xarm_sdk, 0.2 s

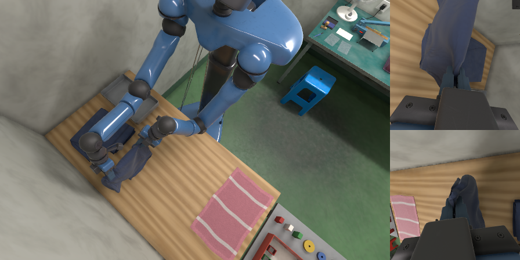R 782 27 285, 27 33 -91, 10 -94 -31, 9. L 590 17 284, 49 -40 -78, 10 -86 50, 11. Base. Camera 672 341 1178, -32 -18 -93, -64 77 8
right.set_servo_cartesian([782.4, 26.9, 284.9, -161.1, -16.6, 0.7])
right.set_gripper_position(78)
left.set_servo_cartesian([590.1, 16.9, 284.4, 147.1, -22.4, 20.5])
left.set_gripper_position(99)
base.move(0.0, 0.0, 0.0)

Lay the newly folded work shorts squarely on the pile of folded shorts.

right.set_servo_cartesian([782.3, 26.9, 285.4, -161.1, -16.8, 0.8])
right.set_gripper_position(49)
left.set_servo_cartesian([589.7, 16.9, 285.0, 147.0, -22.4, 20.6])
left.set_gripper_position(60)
base.move(1.0, -5.9, 0.0)
